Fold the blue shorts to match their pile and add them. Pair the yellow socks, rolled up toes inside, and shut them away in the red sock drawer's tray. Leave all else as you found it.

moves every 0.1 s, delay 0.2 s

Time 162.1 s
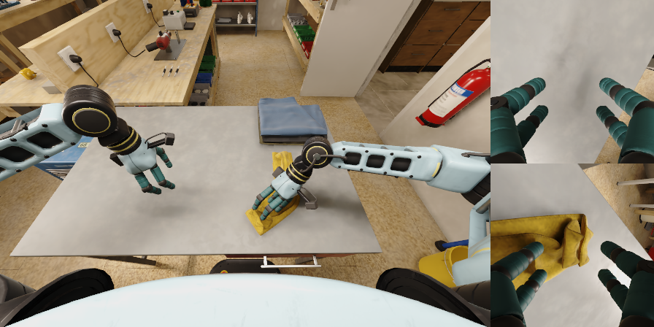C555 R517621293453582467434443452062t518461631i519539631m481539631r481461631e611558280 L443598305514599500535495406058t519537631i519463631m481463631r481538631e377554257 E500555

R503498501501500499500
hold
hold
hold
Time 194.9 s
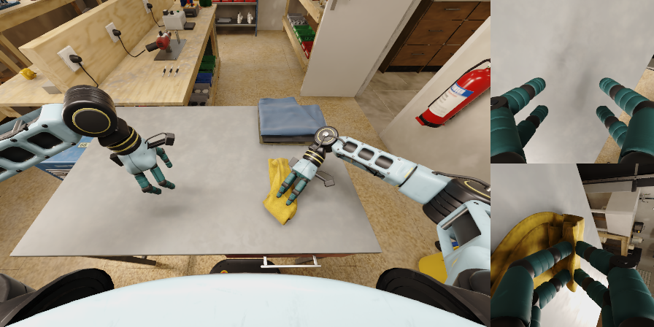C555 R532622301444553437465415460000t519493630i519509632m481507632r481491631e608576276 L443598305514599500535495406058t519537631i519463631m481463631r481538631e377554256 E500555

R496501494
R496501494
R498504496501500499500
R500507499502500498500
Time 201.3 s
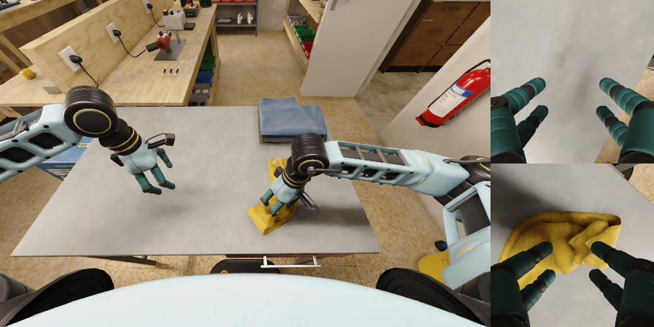C555 R525617295489599493416487447041t519471631i519528631m481528631r481472631e605566284 L443598305514599500535495406058t519537631i519463631m481463631r481538631e377555257 E500555

hold
hold
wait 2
R497500497501500499500t500504500i500496500m500496500r500504500
R494501495502500498500
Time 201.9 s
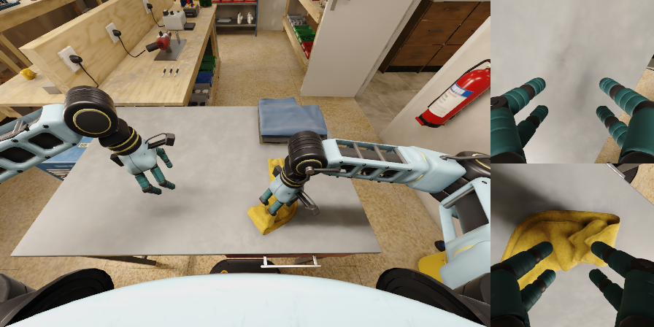C555 R524616294491599494416489446041t519471631i519528631m481528631r481472631e605566284 L443598305514599500535495406058t519537631i519463631m481463631r481538631e377555257 E500555

R490501493503500496500t500502500i500496500
R488502491503501495500t500511497i500482495m500483495r500517495
R485504490504501494500t500505499i500492498m500493498r500507498
R483506488504501493500t500511497i500483494m500483495r500517495
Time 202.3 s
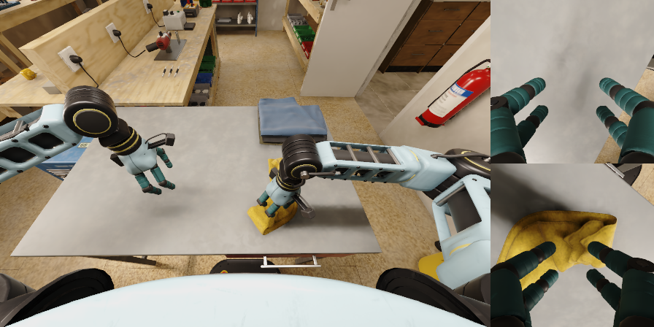C555 R522617293495600497416494446028t519477630i519521630m481522630r481478630e600567288 L443598305514599500535495406058t519537631i519463631m481463631r481538631e377555257 E500555

R481508487505501492500t500495502i500509503m500508503r500492503e465504520
R479509486506501491500i500511503e460503521
R478512485506500491500
R479514486506500491500
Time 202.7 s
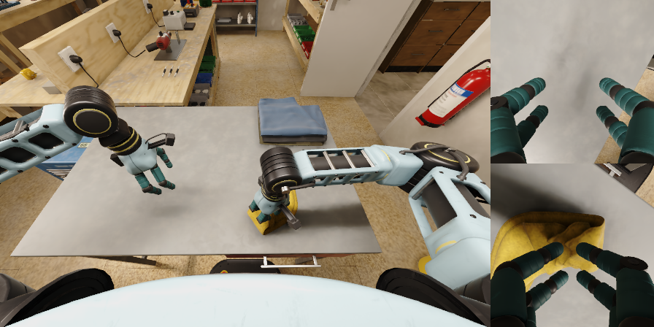C555 R515619289505600503415505448023t519479630i519518630m481519630r481481630e589568294 L443598305514599500535495406058t519537631i519463631m481463631r481538631e377555257 E500555

R484516488505500492500i500502500r500498500
R489515492504500494500m500501500
R494514495503500496500
R498512497
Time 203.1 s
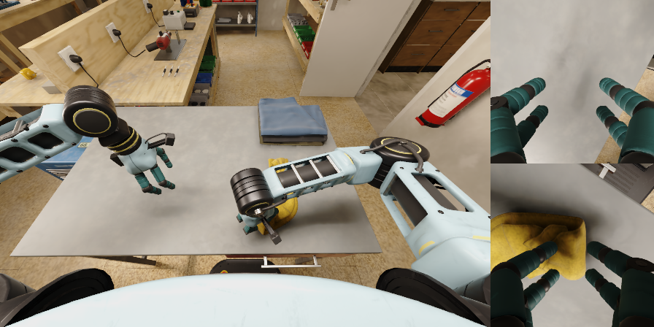C555 R509625285515598509416518448031t519476631i519524631m481524631r481476631e575571298 L443598305514599500535495406058t519537631i519463631m481463631r481538631e377555257 E500555

R500511498501500499500
R501509499
R501507499
R501505499
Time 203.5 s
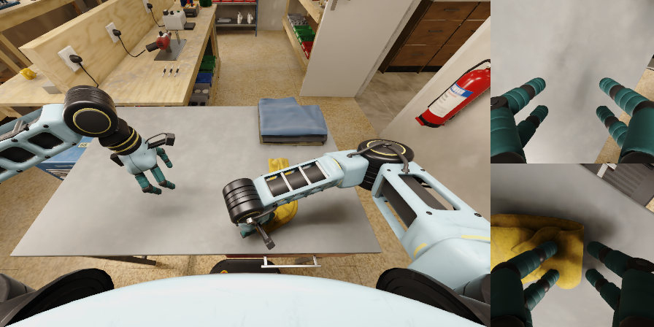C555 R509628284517598510417520449031t519476631i519524631m481524631r481476631e573572298 L443598305514599500535495406058t519537631i519463631m481463631r481538631e377555257 E500555

R501503499
hold
hold
R501499500t499500500
R501497500
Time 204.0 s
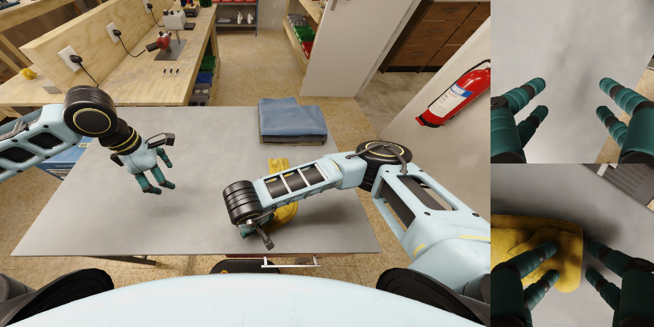C555 R509630284517598511417520449031t519476631i519524631m481524631r481476631e573573298 L443598305514599500535495406058t519537631i519463631m481463631r481538631e377555257 E500555

R501494499
R501492499
R501490499
R500489499
R499488498t501500500
